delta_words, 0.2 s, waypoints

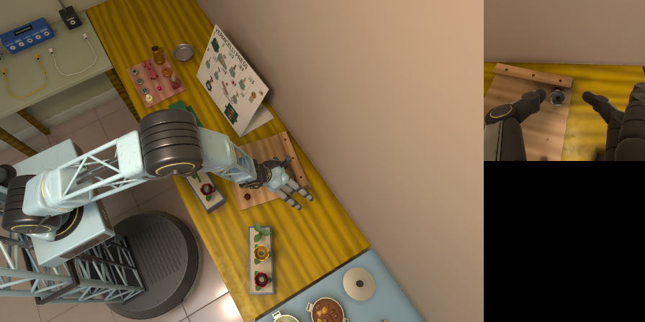R 138 1237 455, 57 78 25, 44 -4 -90, 68, tips 0 -46 176, 30 123 159, 0 45 178, -30 123 157. Base. Camera 1401, -4 92 39, 100 4 0

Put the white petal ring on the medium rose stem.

R right 5 down 48 away 11 tipaway 1 ccw 5 tipright 1 open 1t500500500i500503497m500500500r500501499 B500500500
